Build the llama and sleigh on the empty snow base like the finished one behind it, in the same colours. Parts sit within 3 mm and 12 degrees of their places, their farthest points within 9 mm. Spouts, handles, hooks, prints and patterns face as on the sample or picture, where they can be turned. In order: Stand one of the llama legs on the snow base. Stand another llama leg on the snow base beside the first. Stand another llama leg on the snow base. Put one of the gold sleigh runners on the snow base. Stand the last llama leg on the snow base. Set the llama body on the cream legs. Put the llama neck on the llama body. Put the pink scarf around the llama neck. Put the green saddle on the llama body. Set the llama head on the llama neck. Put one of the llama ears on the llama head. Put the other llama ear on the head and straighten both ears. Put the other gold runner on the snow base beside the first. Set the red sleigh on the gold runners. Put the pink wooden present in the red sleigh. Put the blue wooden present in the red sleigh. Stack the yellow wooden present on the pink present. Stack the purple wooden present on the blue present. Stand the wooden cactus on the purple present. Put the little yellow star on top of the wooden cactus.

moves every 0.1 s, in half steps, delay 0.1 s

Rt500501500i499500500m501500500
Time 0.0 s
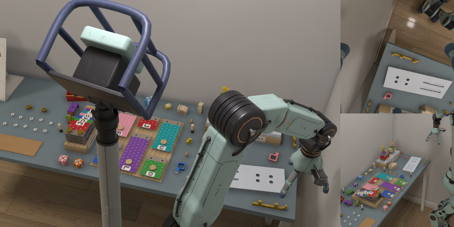C544 R604777453501600501408500539142t500418647i571541647m429541647e537671417

R493494504t500512500i490494500m510494500
R481488510
R457496523t500511500i491495500m509495500
R432514535t500507499i491495499m509495499
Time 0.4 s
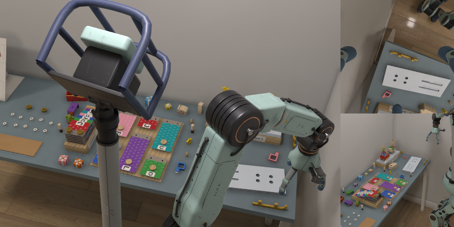C544 R599776455501600500408500539124t500430647i561535647m439535647e534670416

R417530546t500506500i491495500m509495500
R407540552t500505500i491495500m509495500
R402544555t500506500i490494500m510494500
R401544552t500507500i490494500m510494500
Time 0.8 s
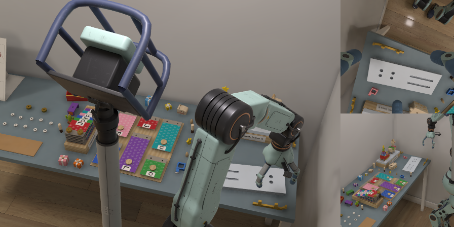C544 R582783464501600500408501539107t500436647i552530647m448530647e530669417

R401548552t500508500i490494500m510494500
R403550553t500508500i490494500m510494500
R403550553t500508500i490494500m510494500
R402552555500500502500t500508500i490494500m510494500
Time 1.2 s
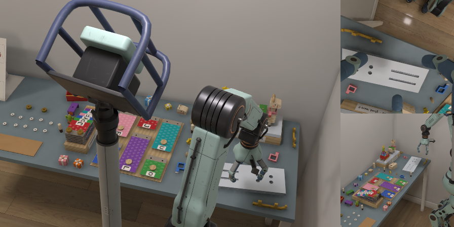C544 R557795477501600500408501539079t500447647i539522647m461522647e527671423

R407554552t500508500i489494500m511494500
R407556552t500511500i489494500m511494500
R405558551t500512500i489494500m511494500
R407558552t500512500i489494500m511494500
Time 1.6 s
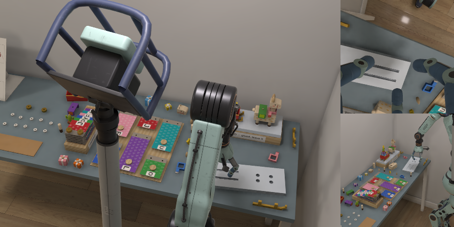C544 R536807488501600500408501539053t500459647i527515647m473516647e525676436

R412560549t500512500i490494500m510494500
R423554545t500513500i495497500m505497500
R441548533t500513500i496497500m504497500
R464538520t500504500i497498499m503498499
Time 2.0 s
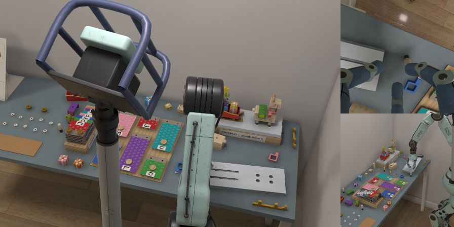C544 R520818496500600500408501539031t500472647i519511647m481511647e520682447

R483524510t500507497i488493494m512493494
R495512503t500504500i499500500m501500500
Rt500508497i493496496m507496496
Rt500512496i489494494m511494494
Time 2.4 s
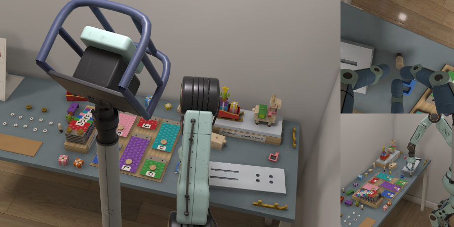C544 R517822498500600500408500539017t500480646i513507645m487507645e519686452

Rt500500501i504502502m496502502
hold
hold
hold
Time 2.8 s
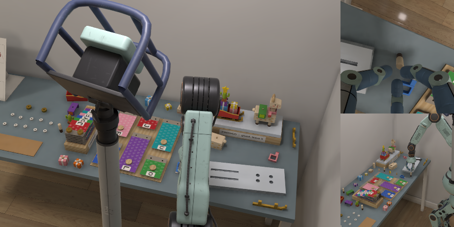C544 R517822498500600500408500539019t500481646i515508646m485508646e519686452

R494516499500498500500
R489532495
R493540496
R498538500500500498500
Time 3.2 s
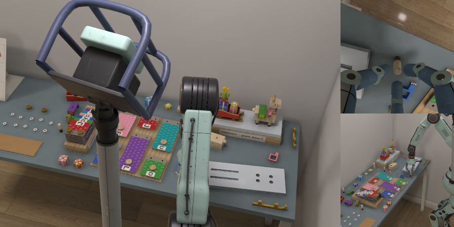C544 R515828497500600500408500538022t500481647i516509647m484509647e518689456

R500522500
R500506500500500500500
hold
hold
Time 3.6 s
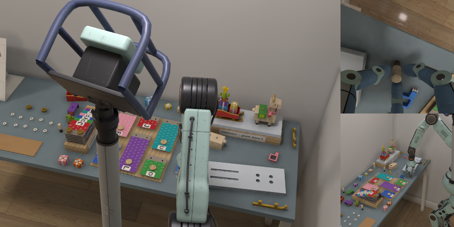C544 R515831497500600500408500538022t500481647i516509647m484509647e518691458

R500500500t500505500i495497500m505497500
hold
Rt500505500i495497500m505497500
Rt500505500i495497500m505497500
Rt500505500i495497500m505497500
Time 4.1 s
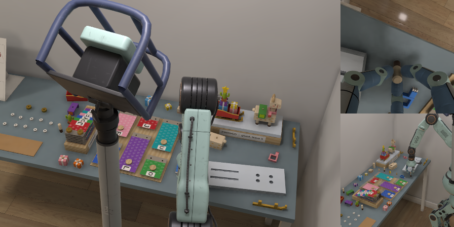C544 R515831497500600500408500538012t500485647i512507647m488507647e518691458

Rt500506497i491495495m509495495
Rt500516490i478488484m522488484
Rt500525482i468482471m532482471
Rt500527481i466481469m534481469
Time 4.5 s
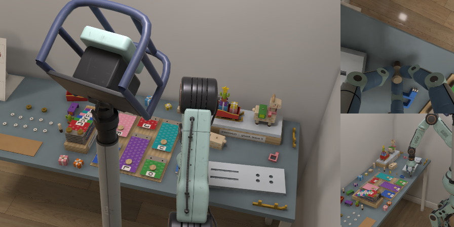C544 R515831497500600500408500538009t500487647i511506647m489506647e518691458

Ri467481470m533481470
hold
hold
R502484499
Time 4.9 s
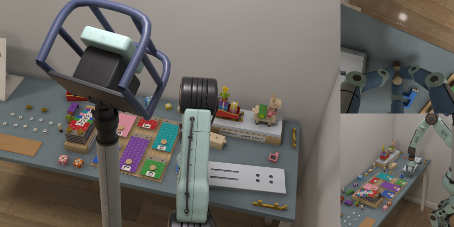C544 R515831497500600500408500538007t500488645i510506646m490506646e518691458

R510466500
R534454502
R563452505500498500500
R589460505
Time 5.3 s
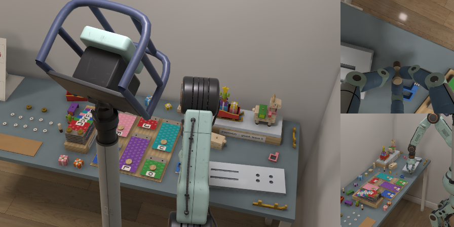C544 R521823498500600500408500538007t500488645i510506646m490506646e521685452

R606474505500496500500
R614484507500496500500
R616490507500496500500
R616494507
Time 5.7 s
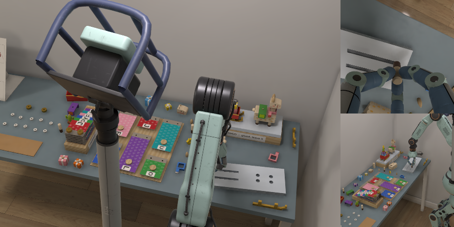C544 R544817500500600500407500536007t500488645i510506646m490506646e532686449

R616496505500498500500
R612500504500496500500
R614502507
R616504507500498498500
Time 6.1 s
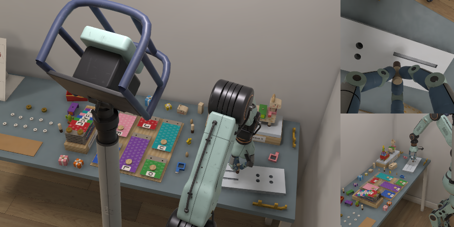C544 R570817501499600500406499533007t500488645i510506646m490506646e544691450

R612508506500496498500
R603514506
R587518505500498500500
R553524502
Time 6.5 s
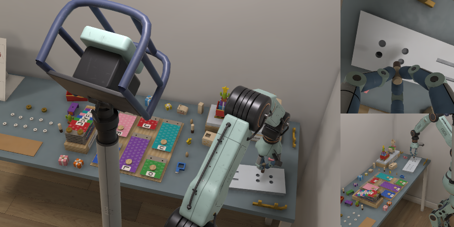C544 R593819503499600500405499531007t500488645i510506646m490506646e555699452

R526528502
R508520502t500525483
hold
hold
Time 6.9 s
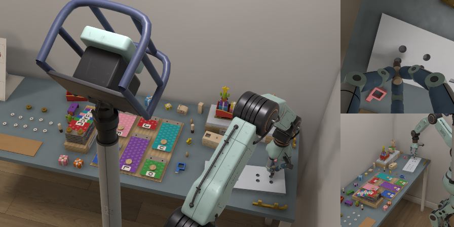C544 R599824503499600500405499531007t500488645i510506646m490506646e558703454

R500500500
hold
R498504500
R496508499
R498512500
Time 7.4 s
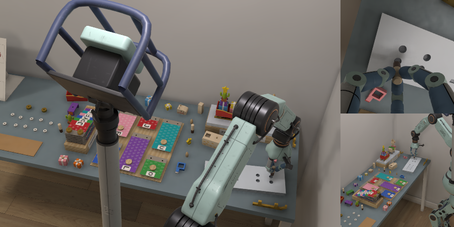C544 R599824503499600500405499531007t500488645i510506646m490506646e558703454

R500512500
R500510500
R500508500
R500508500
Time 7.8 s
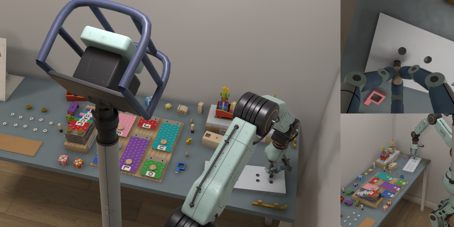C544 R598827503499600500405499531007t500488645i510506646m490506646e558705455

R500508500
R500508500
R500510500
R500510500
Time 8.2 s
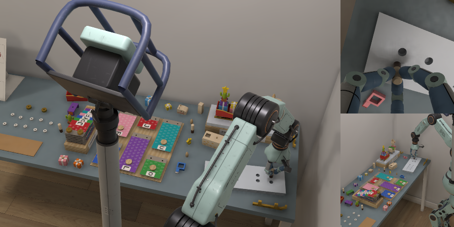C544 R598828503499600500405499531007t500488645i510506646m490506646e559705455

R500510498
R500514498
R500516500t500525484m532480469
R500516500
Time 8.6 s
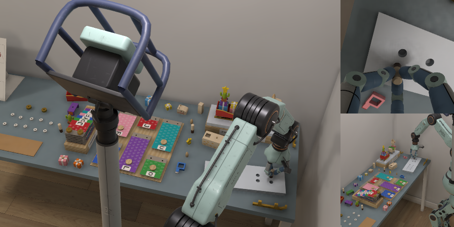C544 R598829503499600500405499531007t500488645i510506646m490506646e559706455

R500518500
R500520498
R500524498t500526483m532481472
R500500500
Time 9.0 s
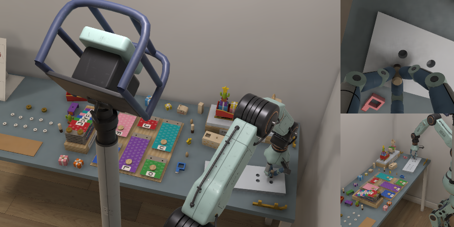C544 R598830503499600501405499531006t500488645i509506646m490506645e559707456

hold
hold
R500502500
hold
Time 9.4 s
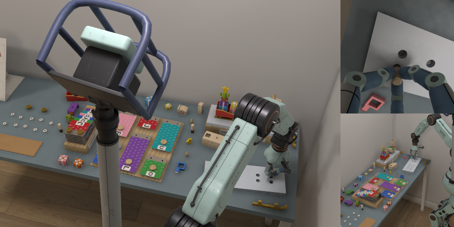C544 R598830503499600500405499531007t500488646i509505646m490506646e559707456

hold
Rt500517490i479488485m522488485
Rt500503499i496498498m504498498
Rt500498500i501501500m499501500
R499502498t500496500i503502500m497502500
hold
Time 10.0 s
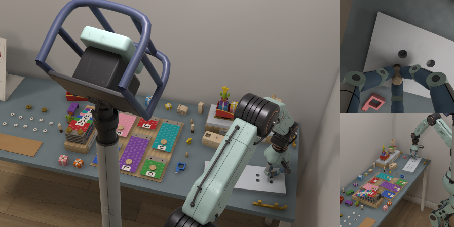C544 R598830503499600500405499531012t500485646i511507646m488507646e559706456

hold
Rt500500499m499500500
Rt500499500i502501500m498501500
hold
Rt500499501i502501500
Rt500499501i502501501m499501501
hold
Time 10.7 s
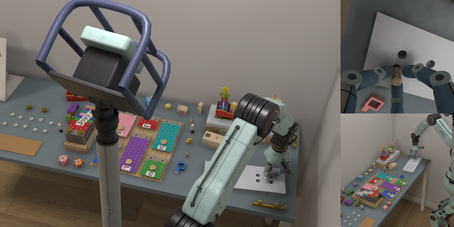C544 R598830503499600500405499531019t500482646i515509647m485509647e559706456

hold
R500482500
R500458500
R500430500
R502408500
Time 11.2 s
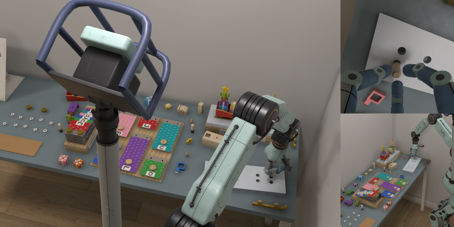C544 R598824503499600500405499531020t500482647i516509647m484509647e558704454

R502398500
R500392502
R500392502
R500394500
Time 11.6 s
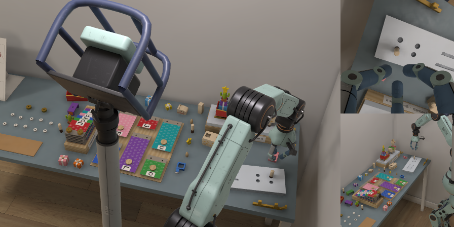C544 R598798503499600501405499531020t500482647i516509647m484509647e551691446

R500398500
R500402500
R500426500
R500454500
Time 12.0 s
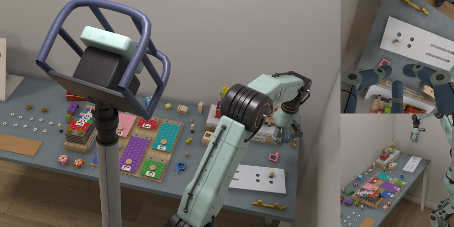C544 R598778503499600501405499531020t500482647i516509647m484509647e547685440

R501476502
hold
hold
hold
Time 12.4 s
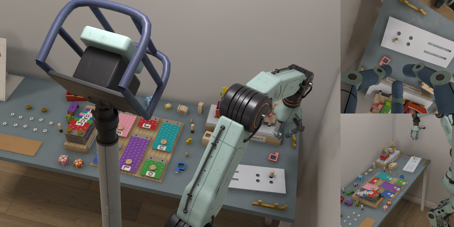C544 R598774503499600500405499531020t500482647i516509647m484509647e546684440

hold
B504503502
B511509505
B520516509
B527522513
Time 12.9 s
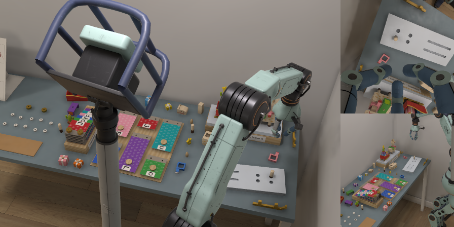C544 R595774509499600501404499530020t500482647i516509647m484509647e544684446

B533527515
B537531517
B541534519
B542535520
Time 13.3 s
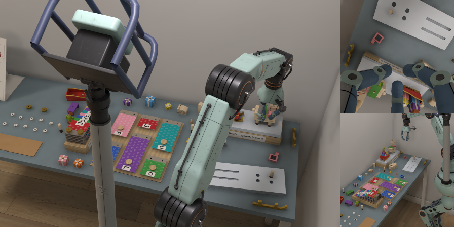C544 R585775530499600500403499525020t500482647i516509647m484509647e538684461

B542535520
B540534519
B536530517
R501498494 B533527516
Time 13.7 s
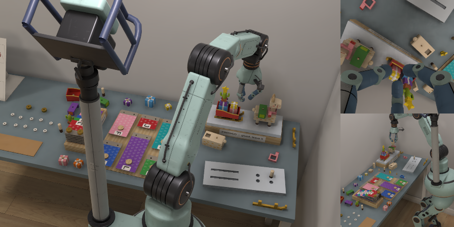C544 R570775557499600500402499520020t500482647i516509647m484509647e527684485

B527522513
B520516509
B511509505
hold
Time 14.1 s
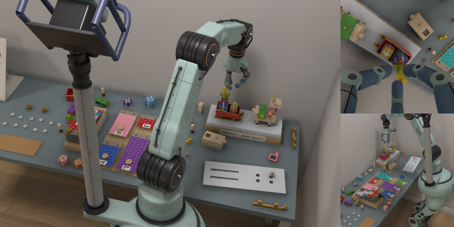C544 R560775573499600500401499516020t500482647i516509647m484509647e519684501

hold
hold
hold
hold
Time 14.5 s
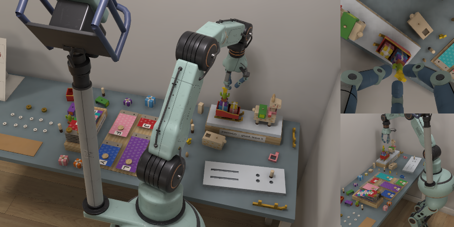C544 R560775572499600500401499516020t500482647i516509647m484509647e519684501

R485490501500502500500t500498500i501501500m499500500
R467482500500506500500
R436490501500514500500
R407506502500520500500
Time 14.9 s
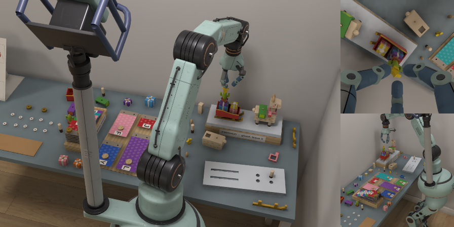C544 R553772572499600500402499522022t500481647i516510647m484509647e515682499

R388516502500522500500
R381518500498522500500
R376520501498524500500
R376522501500524500500
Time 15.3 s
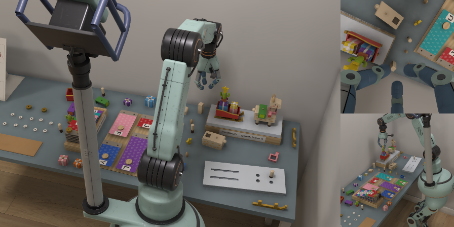C544 R527776572500600500408500538022t500480647i516510647m484509647e505678496

R380522502500524502500
R378522501500526502500
R376524501500526500500
R376524501500524500500
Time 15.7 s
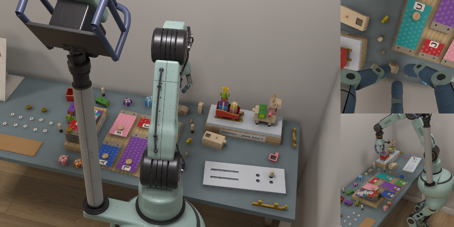C544 R500782572500600500416500555022t500480647i516510647m484509647e497676496

R380524502500524502500
R382526502501524502500
R376528503501524502500
R378528501500524500500
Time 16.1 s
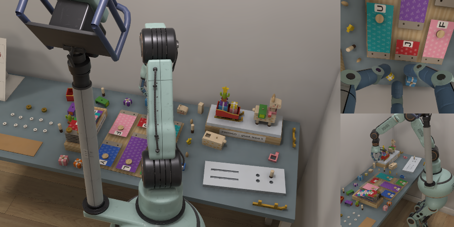C544 R473787572500600500428500569022t500480647i516510647m484509647e488678499

R378528501500524500500
R378528503500524502500
R380528502500524502500
R378530503502526500500
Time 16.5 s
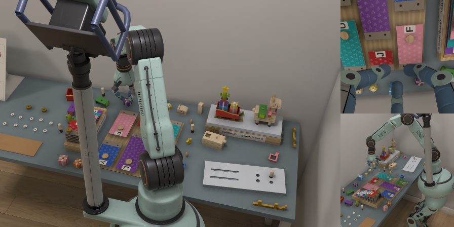C544 R446793571500600500441501581022t500480647i516510647m484509647e477684505

R378532503502526500500
R380532502500524502500
R382532502500524502500
R380532504501524502500
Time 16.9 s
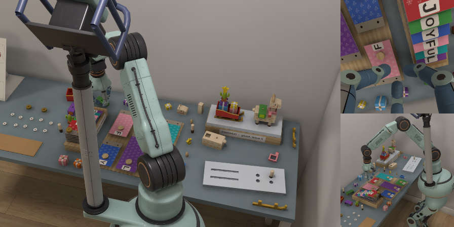C544 R423799571501600499456501590022t500480647i516510647m484509647e466690510

R380532502502524500500
R378534501502524500500
R380540502501524502500
R386548503500522502500
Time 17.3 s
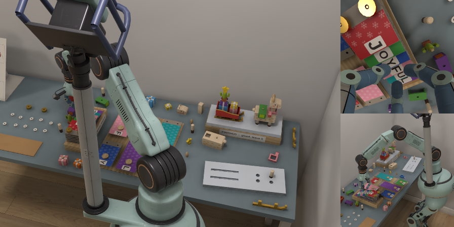C544 R393808571501600500475500597022t500480647i516510647m484509647e446707514

R403558503500520500500
R423564502502516500500
R450558502501510502500
R472544504501506502500
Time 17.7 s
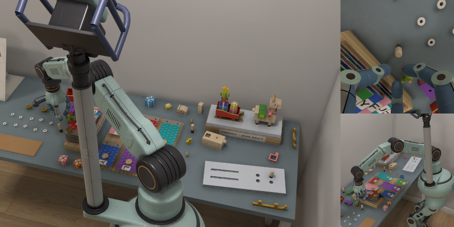C544 R376820571501600499487501599022t500480647i516510647m484509647e434725516

R489522502
R498506501
hold
hold
R502512492
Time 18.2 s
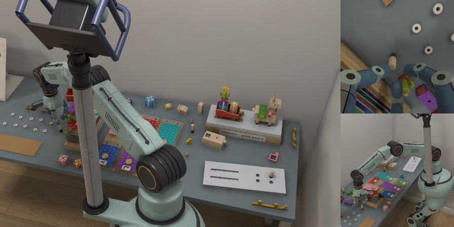C544 R374823571500600500488500599022t500480647i516510647m484509647e433728517

R504526484
R501534488
R501534496
R500520500
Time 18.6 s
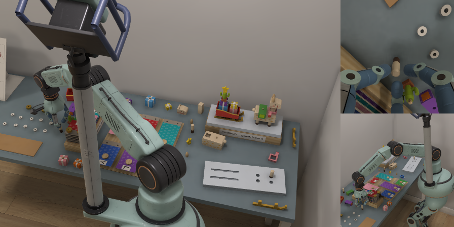C544 R374829569500600500488500599022t500480647i516510647m484509647e432729517

R500508500
hold
hold
Rt500505500i495497500m505497500
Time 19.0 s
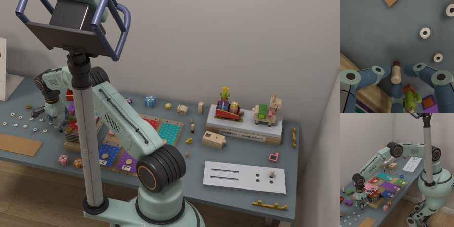C544 R374831569500600500488500599022t500480647i516510647m484509647e432730517

hold
Rt500505500i495497500m505497500
Rt500505500i495497499m505497499
Rt500505500i495497499m505497499
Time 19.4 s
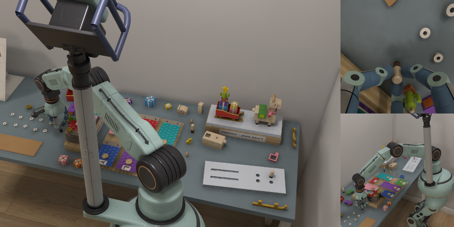C544 R374831569500600500488500599012t500486647i512507647m488507647e432730517

Rt500505498i493495496m507496496
Rt500515491i480488486m521488486
R500500500t500525483i469482473m531482473
Rt500527481i467481470m533481470
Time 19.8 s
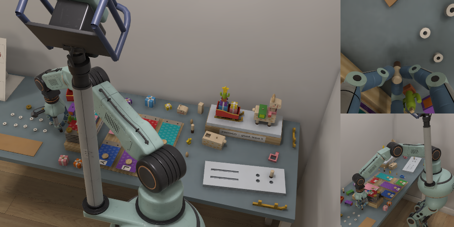C544 R374831569500600500488500599008t500488646i510506646m490505646e432730517

hold
hold
R502482500i468480471
R507460498t500525483
